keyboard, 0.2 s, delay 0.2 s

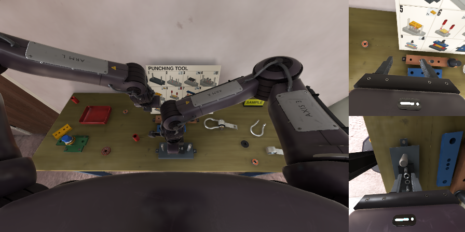R -6 585 186, -1 100 0, 0 0 100, 23. L -119 498 382, 0 91 42, 100 1 -1, 77. Base. Head 0 57. Camera 650, 0 84 54, 100 0 0

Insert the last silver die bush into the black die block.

R> d1 x15 L> d1
